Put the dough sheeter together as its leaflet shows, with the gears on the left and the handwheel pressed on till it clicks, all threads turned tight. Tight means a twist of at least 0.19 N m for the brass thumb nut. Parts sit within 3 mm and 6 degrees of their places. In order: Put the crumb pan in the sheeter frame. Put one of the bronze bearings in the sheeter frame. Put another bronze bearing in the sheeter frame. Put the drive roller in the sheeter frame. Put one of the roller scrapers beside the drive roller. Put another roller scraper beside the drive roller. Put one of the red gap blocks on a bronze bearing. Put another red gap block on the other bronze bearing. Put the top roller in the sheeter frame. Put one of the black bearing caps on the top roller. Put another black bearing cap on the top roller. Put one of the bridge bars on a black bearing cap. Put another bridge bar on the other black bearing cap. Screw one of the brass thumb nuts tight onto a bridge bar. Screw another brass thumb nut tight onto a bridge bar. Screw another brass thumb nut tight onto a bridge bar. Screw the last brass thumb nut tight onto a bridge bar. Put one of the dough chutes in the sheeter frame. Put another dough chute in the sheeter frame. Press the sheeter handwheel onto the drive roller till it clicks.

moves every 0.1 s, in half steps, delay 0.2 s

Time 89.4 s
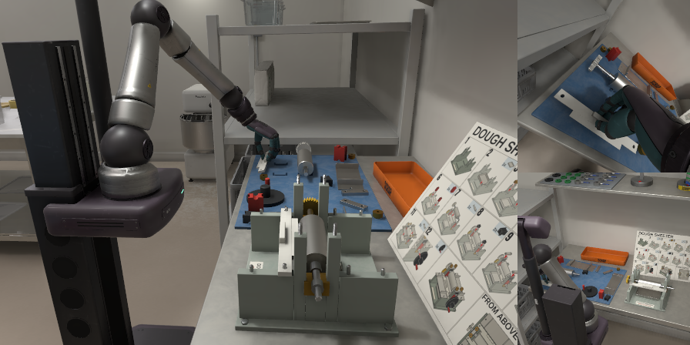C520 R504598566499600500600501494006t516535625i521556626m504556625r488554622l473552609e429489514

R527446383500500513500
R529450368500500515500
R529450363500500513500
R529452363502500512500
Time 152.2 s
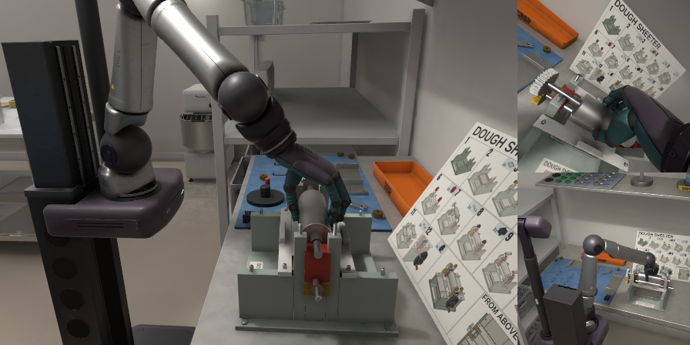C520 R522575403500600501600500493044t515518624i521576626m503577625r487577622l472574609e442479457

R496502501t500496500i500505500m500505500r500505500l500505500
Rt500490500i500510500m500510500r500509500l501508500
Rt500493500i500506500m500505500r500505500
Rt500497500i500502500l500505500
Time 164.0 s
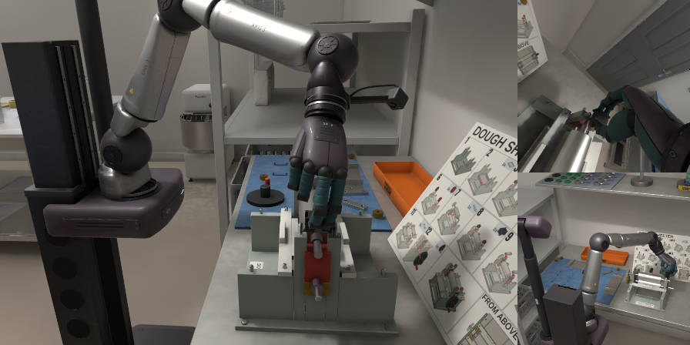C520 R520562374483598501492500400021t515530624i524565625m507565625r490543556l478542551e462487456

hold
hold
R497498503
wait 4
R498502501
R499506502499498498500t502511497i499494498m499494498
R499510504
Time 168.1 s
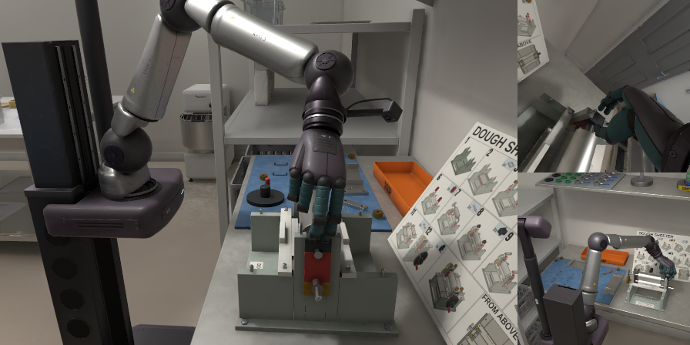C520 R520567375483599496493495400028t515526624i524568625m506568625r490542559l478540554e463487459

Rr500499505l501500504
Rr500500502
R499488502t500497500i500503500m500503500r500500501
R499470509500496500500
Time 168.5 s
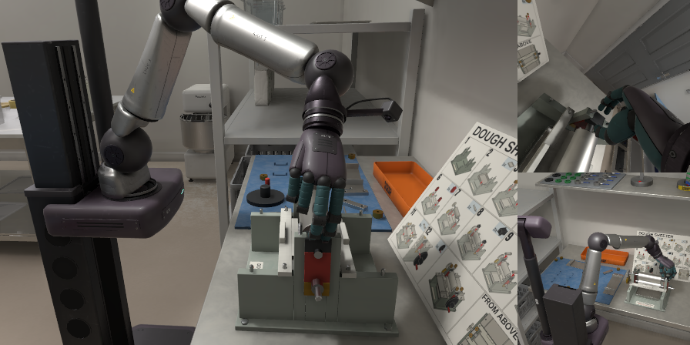C520 R520567375483599496493495400029t515525624i524568625m506569625r490540566l479539559e463487459

R502454527500490500500
R507446550499482502500
R514456579499472502500
R518474605497464505500
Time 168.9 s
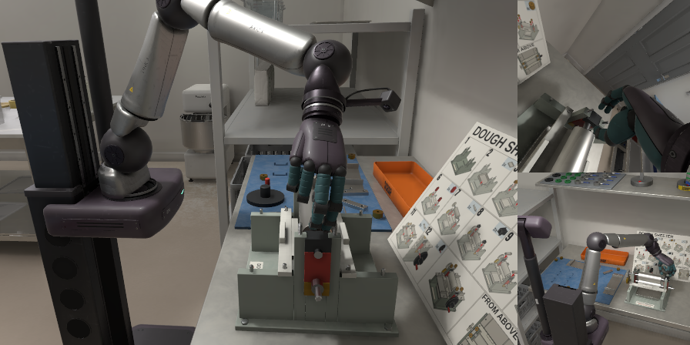C520 R520562378484599495496495400034t515522624i524571625m506572625r490540566l479539560e461486460

R522492625497456505500
R522500633497454505500
R521504636497452505500
R521506636497452505500
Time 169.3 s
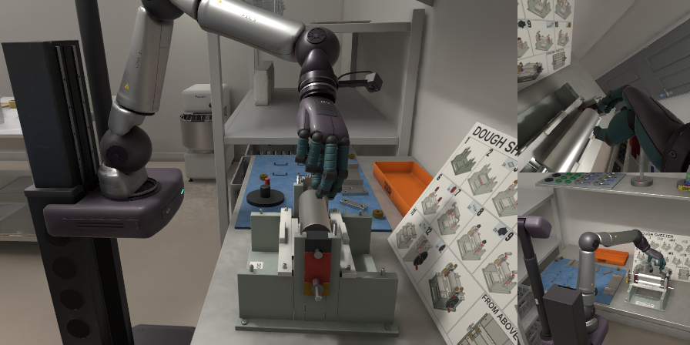C520 R523558395482598490517493402035t515522624i524571625m506572625r490540566l479539560e452481466

R520506634497452503500
R523506635497452503500
R520510634497452503500
R520518634497452503500
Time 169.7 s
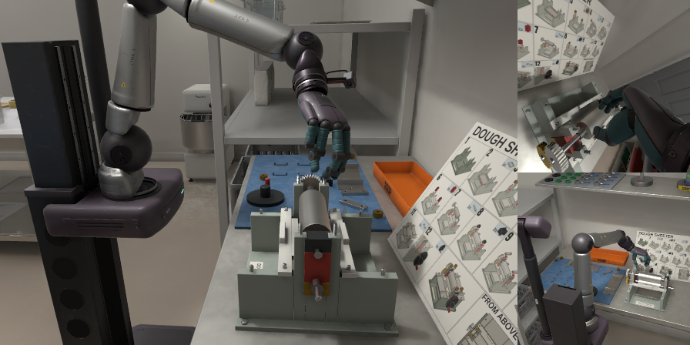C520 R528559420484597482547492412035t515522624i524571625m506572625r490540566l479539560e440477471

R520528634497452503500
R520536632497452503500
R520542632497452503500
R520546632496452501500
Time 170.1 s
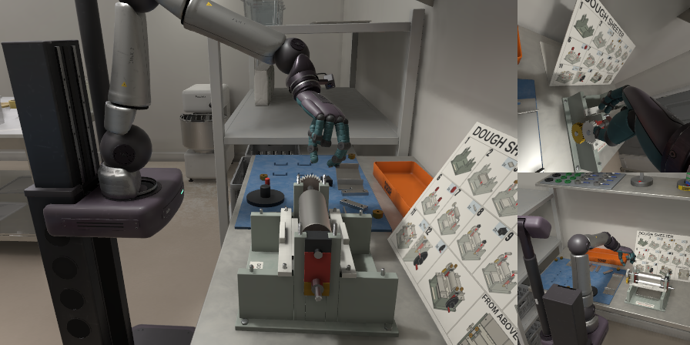C520 R532562439487596477567491426035t515522624i524571625m506572625r490540566l479539560e437477472

R520548632496452501500
R519548630496452501500
R519546630496452501500
R519546630496454499500
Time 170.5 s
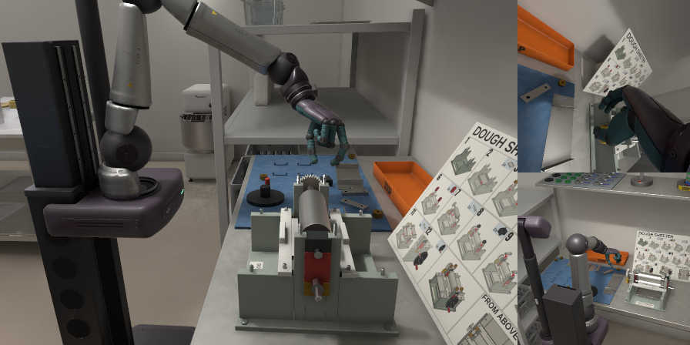C520 R536571464494595471587490451035t515522624i524571625m506572625r490540566l479539560e439477475

R519546630496454499500
R519546630498452499500
R518544628498452499500
R518544626498454499500
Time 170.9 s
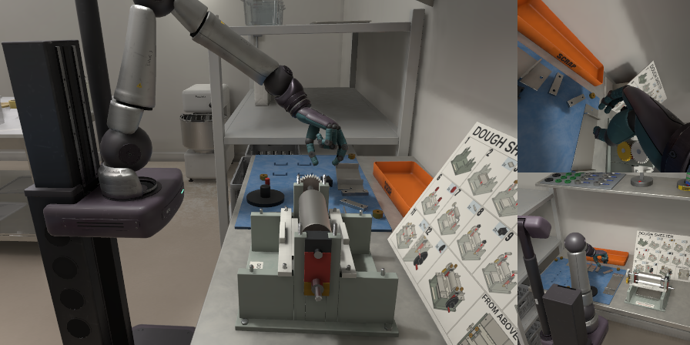C520 R540577483501595468596489473035t515522624i524571625m506572625r490540566l479539560e443479479

R515542619498458499500
R514540609497460497500
R510540589497466497500
R509542570498472499500
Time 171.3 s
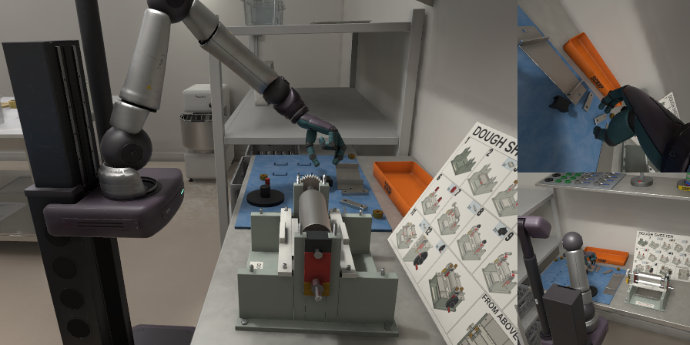C520 R544586507511594467599489501035t515522624i524571625m506572625r490540566l479539560e451483487

R506542546499482498500
R502538529500488500500
R500528515
R500516506
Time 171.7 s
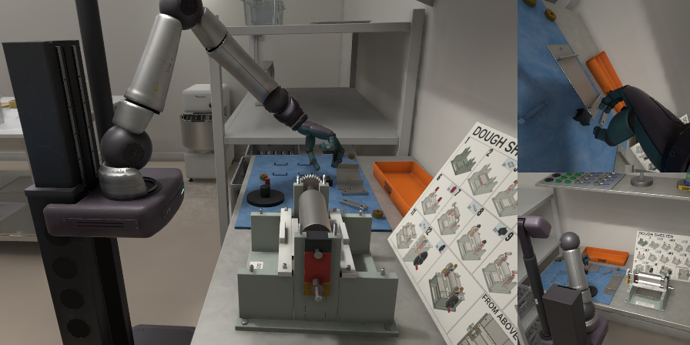C520 R546592516516593467598488514035t515522624i524571625m506572625r490540566l479539560e454485492

hold
hold
hold
hold
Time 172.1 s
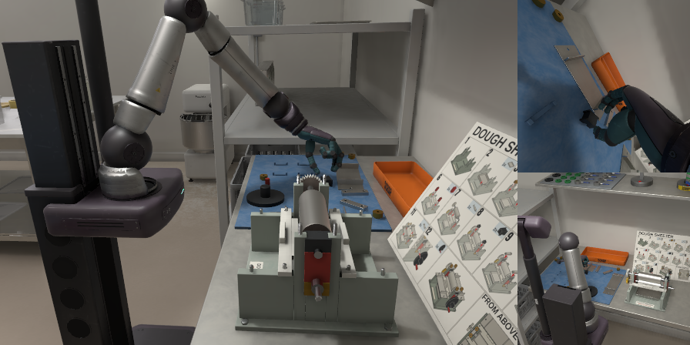C520 R546595517516593468598488516035t515522624i524571625m506572625r490540566l479539560e456487494

hold
hold
R499498496
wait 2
R499508496
R499518496499500498500
R497530497e516512510
R497532497e518514511
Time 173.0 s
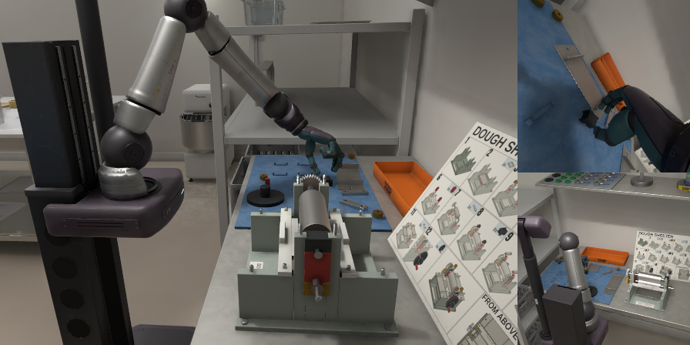C520 R546596517516593468598488516035t515522624i524571625m506572625r490540566l479539560e457488494

R499528496e516512512
R499522498
hold
R498506499
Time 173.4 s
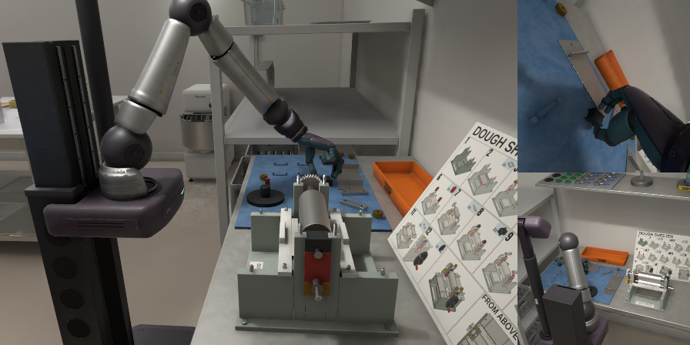C520 R546601517517593468598488516035t515522624i524571625m506572625r490540566l479539560e459490496

hold
hold
hold
R499498498t500511500i500490500m500488500
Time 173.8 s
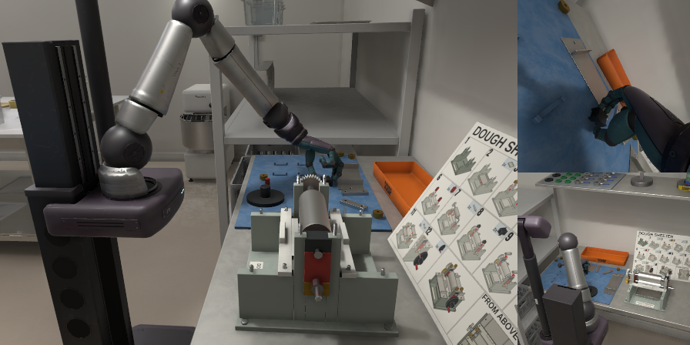C520 R546602517517593468598488516035t515522624i524571625m506572625r490540566l479539560e460490497

R501498498
R504498499t500502500i500498500m500499499
Rt501505499i499500500m500500499r500500499l500500499
Rt501511497i499498499m500497498r500500497l500500497
Rt501514496i499494498m500494498
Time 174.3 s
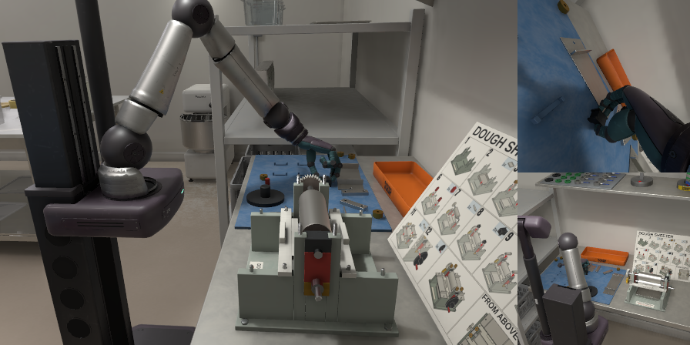C520 R546602517517593468598488516024t515527624i524566625m506566625r490540566l479539560e460490497

Rt501512497m500494498r500500497l501500497
Rt501512497i499493498m500492497r500500497
Rl501501498
Rr500500497l500500498
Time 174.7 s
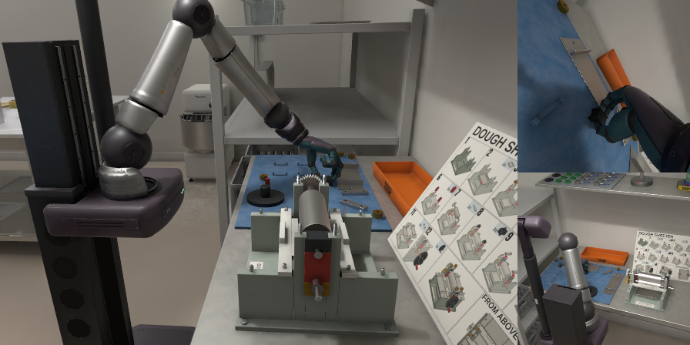C520 R547602517517593468598488516021t515530624i524566625m506566625r490540562l479540556e460490497

Rl500500498
Rm499494498r500501497l500500498
hold
R499496498
R499488496502502499500r499501499l500501499
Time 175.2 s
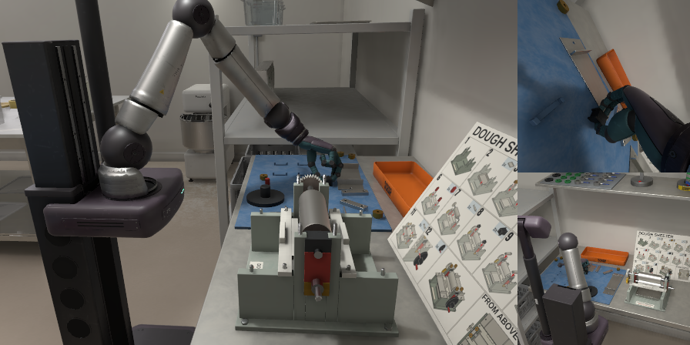C520 R547602517517593468598488516021t515529624i524565625m506565625r490541558l479540553e460490497

R497474490502504499500
R493460477500512500500
R488448455500524500500r500501499l500501499
R483444436500536500500
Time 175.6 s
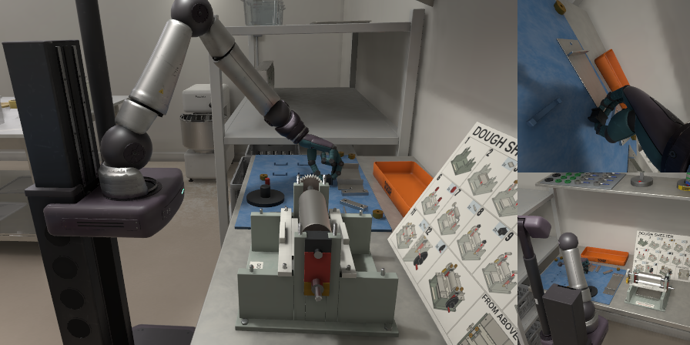C520 R546599516516593468598487513021t515529624i523565625m506565625r490541557l478541552e459489495

R480444422500544500500
R478446415500548500500
R479446410500550500500
R478446408500552500500
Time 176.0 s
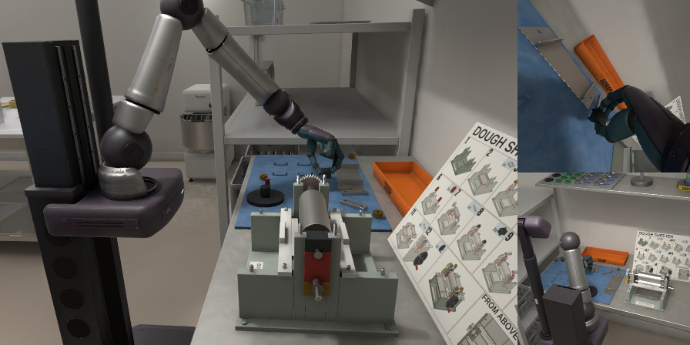C520 R544591506510593465599487494021t515529624i523565625m506565625r490542556l478542551e455486492

R478446408498552501500
R480446408499552502500
R478448408499550502500
R479448410500550500500
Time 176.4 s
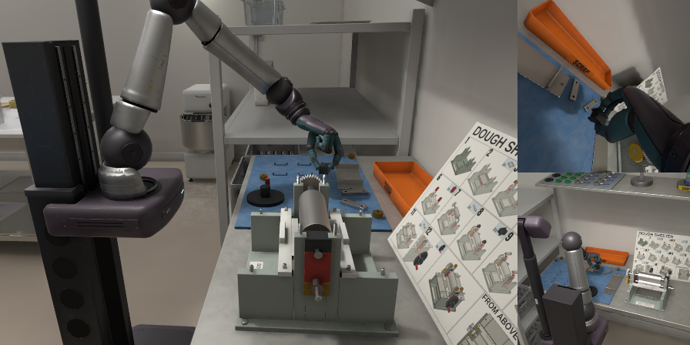C520 R540582489498593464592487462021t515529624i523565625m506565625r490542556l478542551e450482486

R478446408500552500500
R478446408500552500500t500513496r500501499
R480446408500552500500
R480448406500550500500
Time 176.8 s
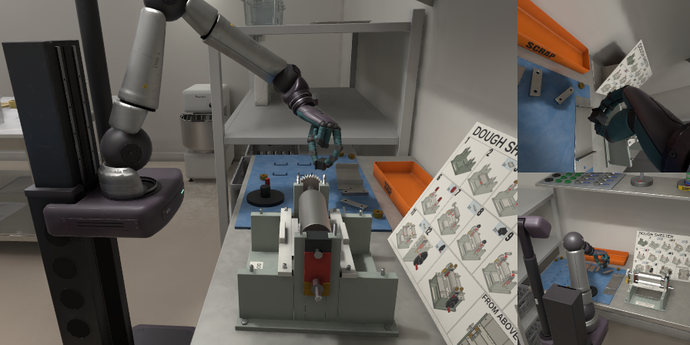C520 R536573474488593466577488437021t515529624i523565625m506565625r490542556l478542551e447481483

R478448408498550501500
R478448406498550501500
R478446406500552500500
R478446406500552500500
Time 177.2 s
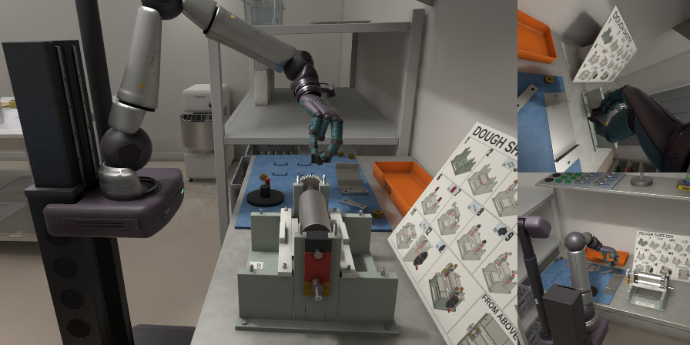C520 R532564459478593471555487418020t514530624i523565625m506565625r490543556l478542551e447480480

R477446405501552502500
R478450406501550502500
R478456406501550502500
R478474408500550500500
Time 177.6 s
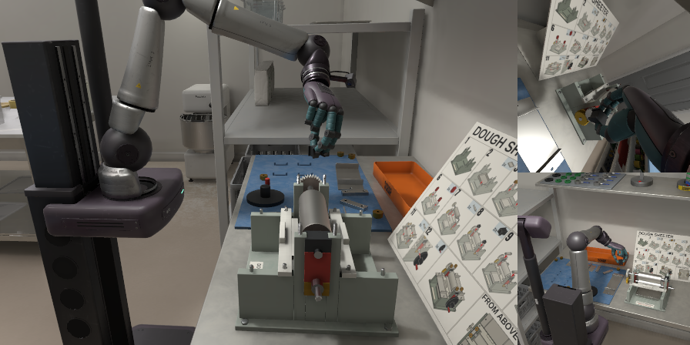C520 R529557446471593478532488406020t514530624i523565625m506565625r490543556l478542551e448480479

R476498409498548501500
R480524420498542501500
R484542440500532500500
R489548464500520500500
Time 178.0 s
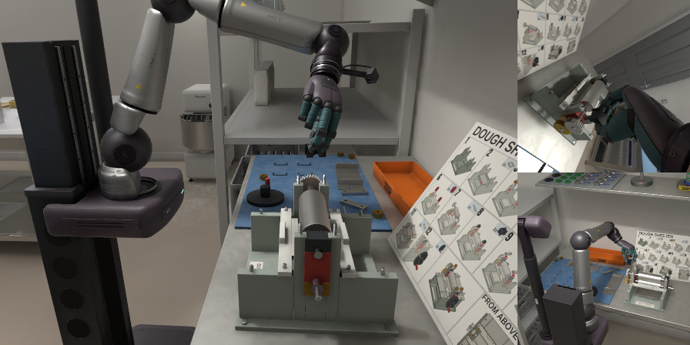C520 R525553431466593487504488401020t514530624i523565625m506565625r490543556l478542551e454482477

R492544481
R496532493
R499518496
hold
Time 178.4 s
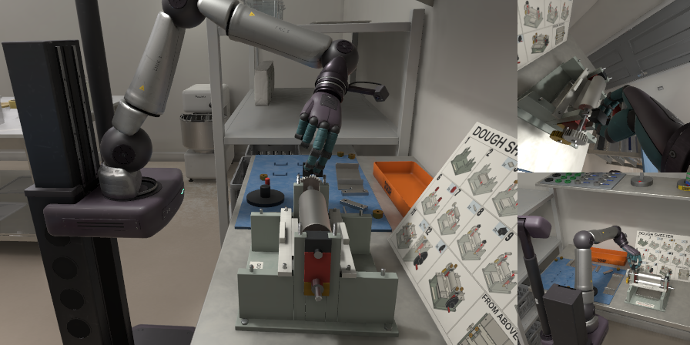C520 R524561425464593491493488401020t514530624i523565625m506565625r490543556l478542551e460485476

hold
R498500499
hold
hold
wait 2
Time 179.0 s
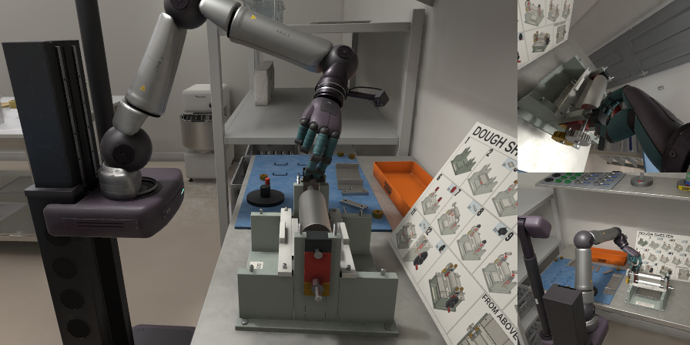C520 R524563425465593491493488401020t514530624i523565625m506565625r490543556l478542551e461485476

R498502499504496499500
R496506499508494498500
R496510499508494498500
R496510499
R498510501
R498510501
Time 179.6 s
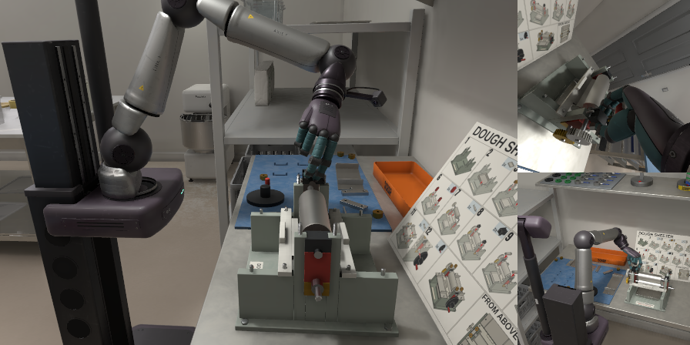C520 R524564425466594493495491401020t514530624i523565625m506565625r490543556l478542551e459485475

R498510501
R498510499i500495499m500493498
hold
hold
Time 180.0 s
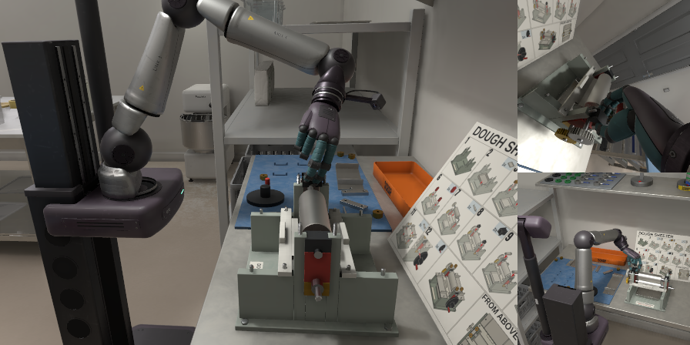C520 R523566425466594493495491400020t514530624i524565625m506565625r490543556l478542551e460485475

hold
hold
R502496499501500504500
R502492499502500508500t503513497m500493497
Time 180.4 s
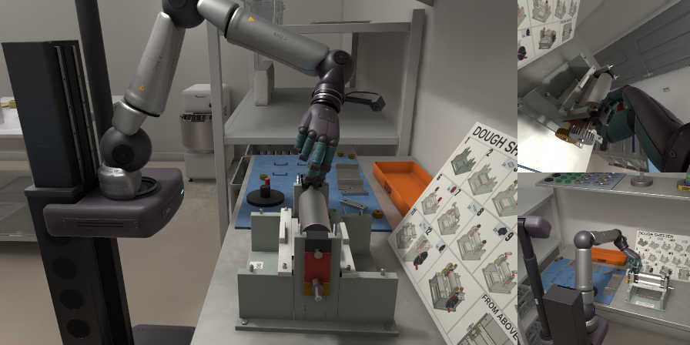C520 R523566425466594493495491401020t513530624i524565625m506565625r490543556l478542551e460485475

R501488498504500511500
R501488498502500512500
R499488498
hold
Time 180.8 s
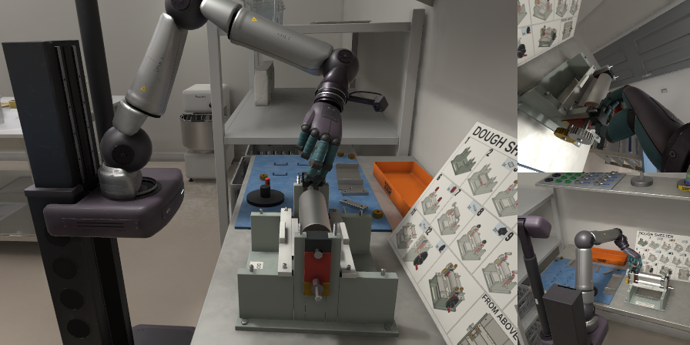C520 R524565425461592495496492400020t514530624i524565625m506565625r490543556l478542551e462486475

R498496499501500502500
hold
hold
R498498499
hold
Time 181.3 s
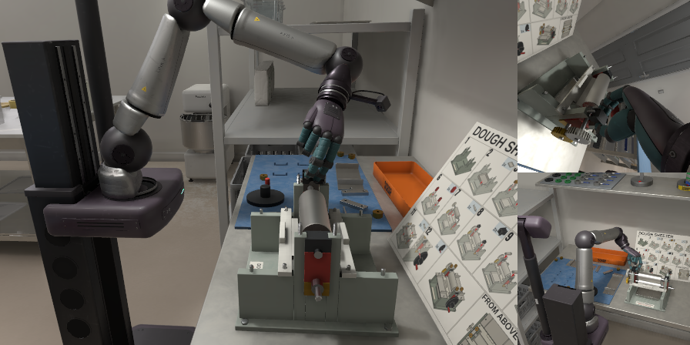C520 R524564425459591495496492400020t515530624i524565625m506565625r490543556l478542551e463486475

hold
R497500497502500499500
R497504497506498498500
R495506497508496498500
R496504499
hold
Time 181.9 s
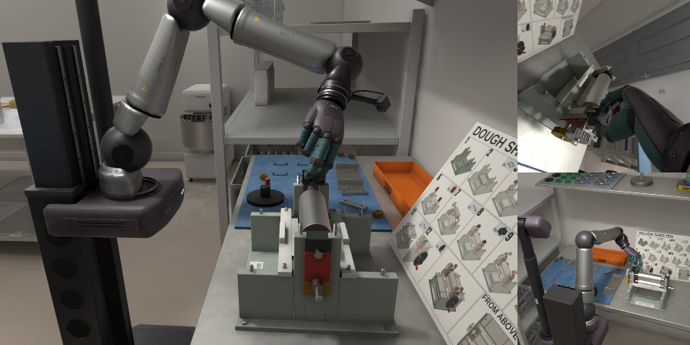C520 R524564425459591496497495400020t515530624i524565625m506565625r490543556l478542551e462486475

R498500499
hold
R497500497
hold
R499500496
R501500498
Rt503513496
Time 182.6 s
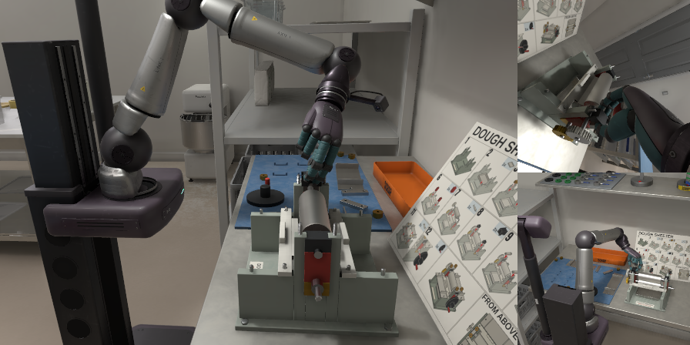C520 R523565425460591497498496400020t515530624i524565625m506565625r490543556l478542551e462486474

R500500500
R499500502
hold
R497502503
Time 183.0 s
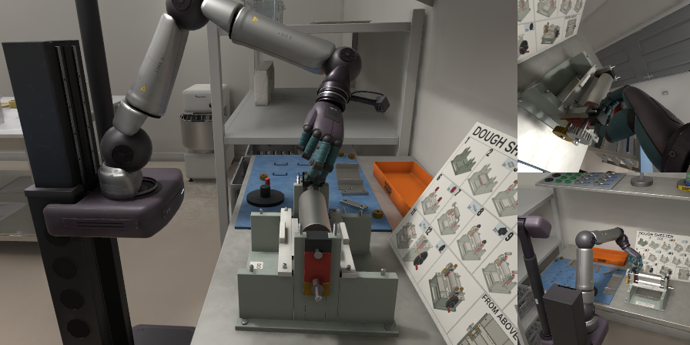C520 R524565425460591497498496400020t516530624i524565625m506565625r490543556l478542551e462486474

R496502501
R496502499
R495500497
R496500495
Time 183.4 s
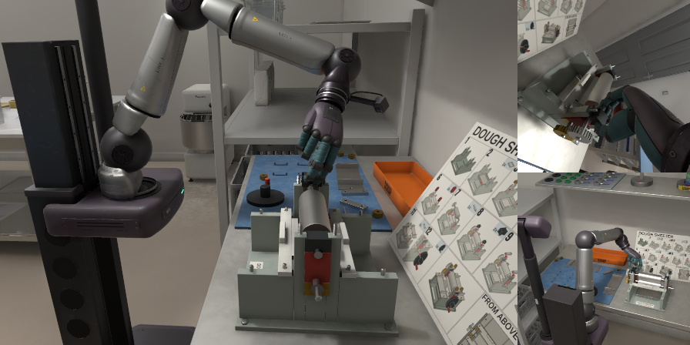C520 R523565425460591497498496400020t516530624i524566625m506565625r490543556l478542551e462486474

R498500494
Rt500513496i499494498
R499500496
R499500498
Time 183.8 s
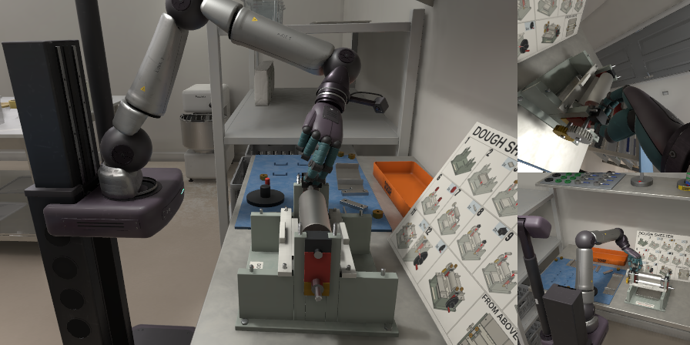C520 R523565425460591497498496400021t515529624i524565625m506565625r490543556l478542551e462486474

R498500501
R498502501
hold
R498506499
hold
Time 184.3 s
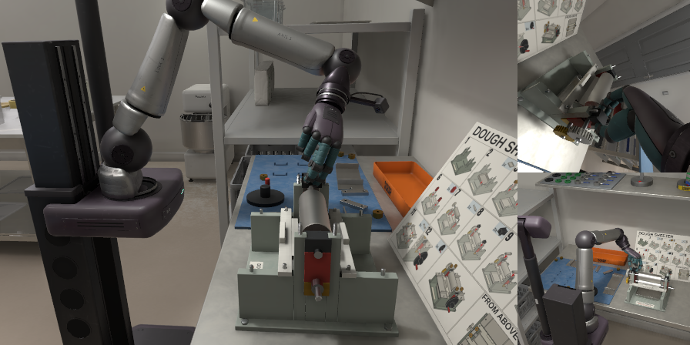C520 R523566425460591497498496400020t515529624i524565625m506565625r490543556l478542551e462486474

R498504499
hold
hold
hold
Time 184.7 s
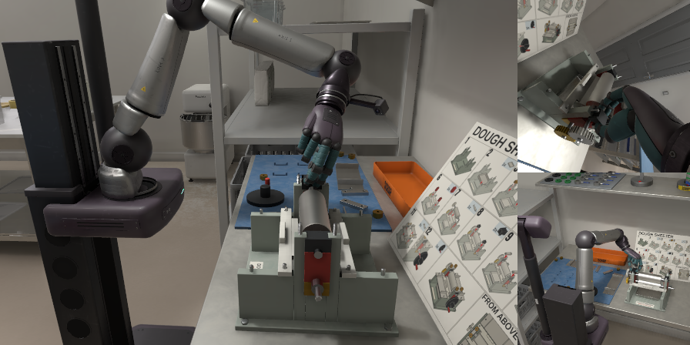C520 R523567425460591497498496400020t515529624i524565625m506565625r490543556l478542551e462486474

hold
R498504499504500499500
R499508498508500498500
R499508498508500500500
R499504498506500498500
hold
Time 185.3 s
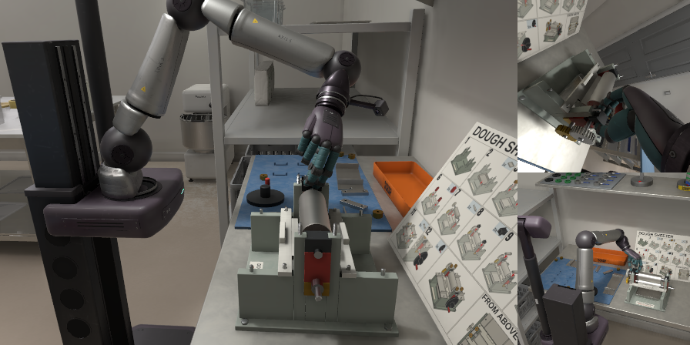C520 R523568425460592500497499400020t515529624i524565625m506565625r490543556l478542551e462486474

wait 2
Rt501507498i499497499m500497499
R498498499t501500500i500499500m500499500
Rt500498500i500502500m500502500
Rt500498500i500503500m500503500
hold
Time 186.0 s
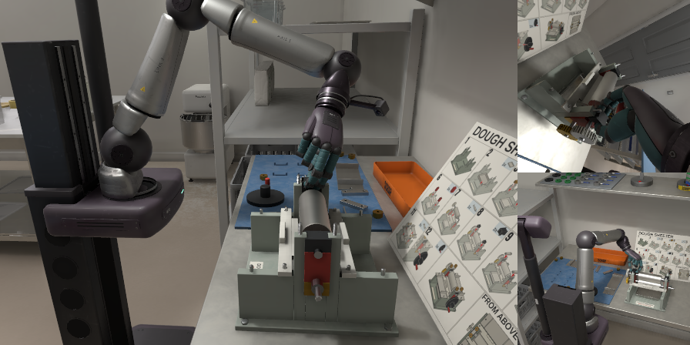C520 R524568425461592501498500400023t515528624i524566625m506565625r490543556l478542551e462486474

Rt500499500i500501500
R498498499t500498500m500501500r500498504l501498502
R498496499m500501500r500499503l500499503
R498492499i500501500r500498507l501498506
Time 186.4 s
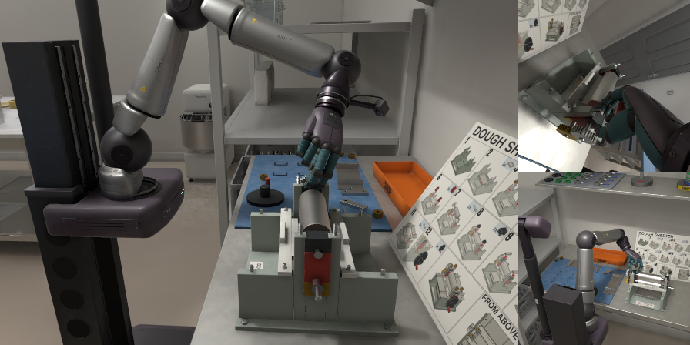C520 R524568425461592501498500400027t515526624i524568625m506568625r490543556l478542551e462486474

R498490499r500499504l500499504
R498490501l500500502
R498490501r500500502l500500502
Rl501499503
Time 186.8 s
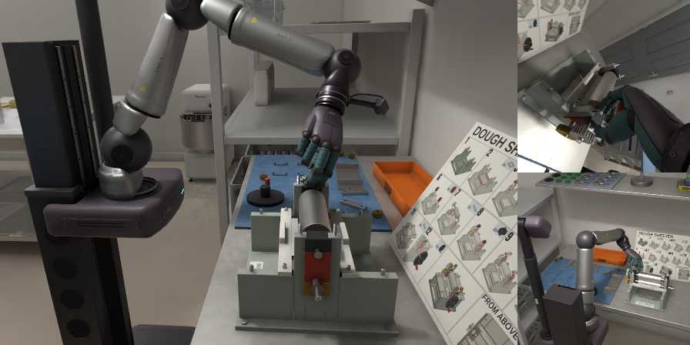C520 R523567425461592501498500400029t515525624i524569625m506569625r490540562l478539557e462486474

Rr500500502
Rr500500502
Rr500500502
hold
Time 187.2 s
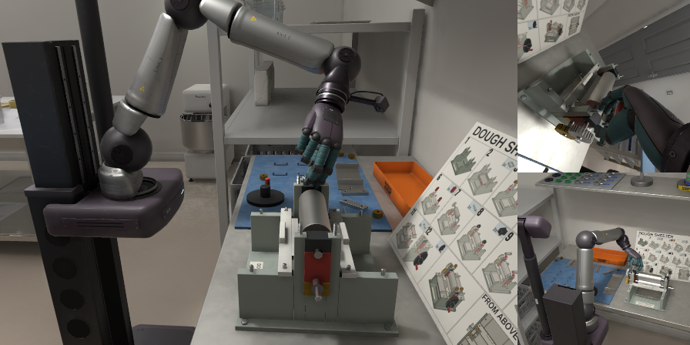C520 R524566425461592501498500400029t515525624i524569625m506569625r490540566l479539560e461486474

hold
R501480504500502500500
R505460511501506498500
R516446526500512494500e499500498
R526450544499520490500
R538474562498528486500
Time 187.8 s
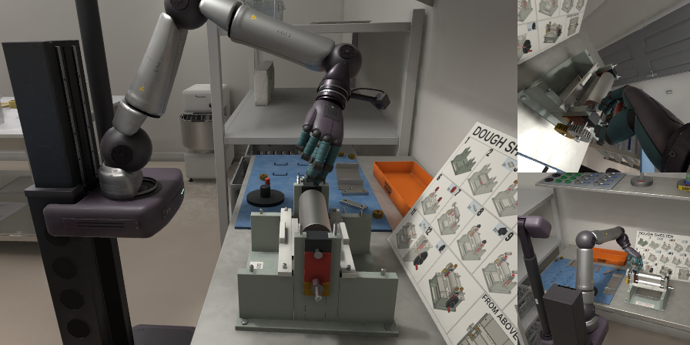C520 R524563426461592501496500400029t515525624i524569625m506569625r490540566l479539560e461485474

R546504576497532484500
R550536583497536482500
R552562587497538482500
R553576591496538480500
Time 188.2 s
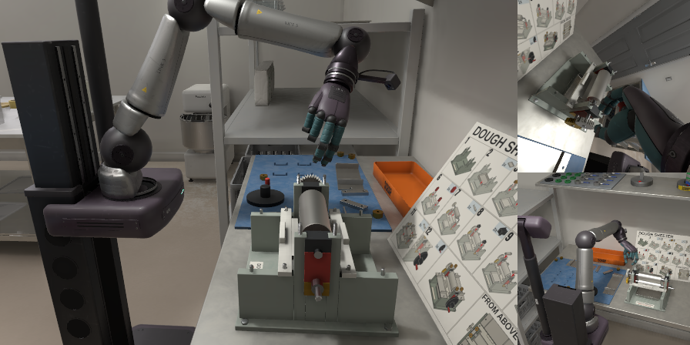C520 R531559437469595506480499402029t515525624i524569625m506569625r490540566l479539560e466489476

R555580590494538481500
R555580592492538481500
R553582591492538481500
R553582591490538482500
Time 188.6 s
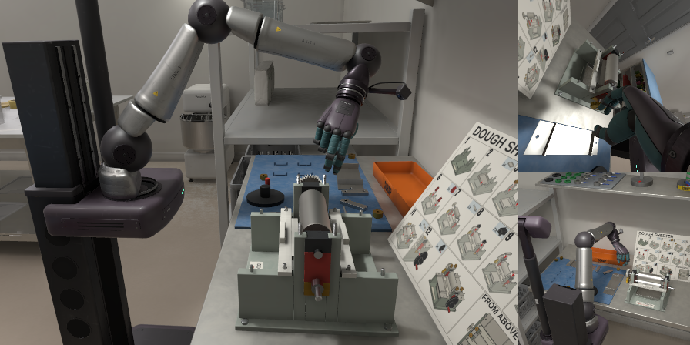C520 R541571452481598508459500409029t515525624i524569625m506569625r490540566l479539560e476497483

R550578587490538482500
R547570580491534484500
R543564571491530486500
R534556557493524490500
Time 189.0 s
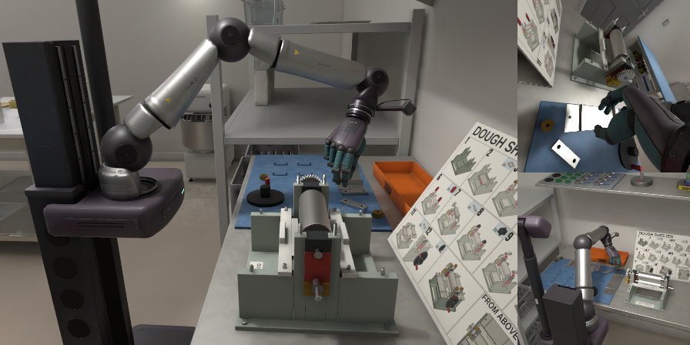C520 R551585467493600505440499420029t515525624i524569625m506569625r490540566l479539560e485509490

R524552545496520493500
R515544529496512495500
R509536516499508496500
R504522507
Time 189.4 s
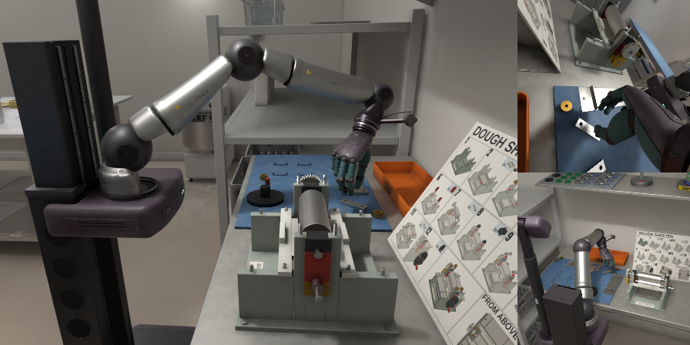C520 R557594476498600501430499428029t515525624i524569625m506569625r490540566l479539560e490517493

hold
hold
hold
hold
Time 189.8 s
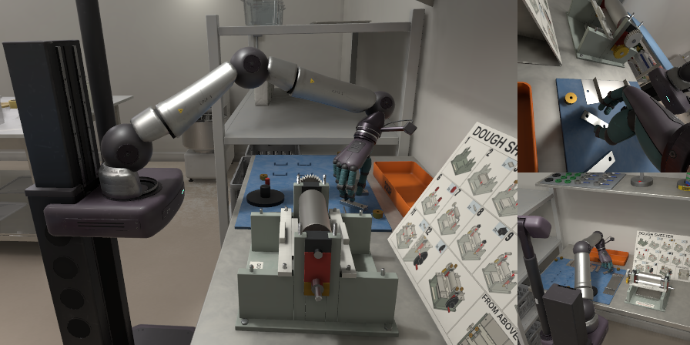C520 R558599478500600500428500431029t515525624i524569625m506569625r490540566l479539560e492520494

R500508500
R501516502
R501524502
R499526502
R498524501
R498518501
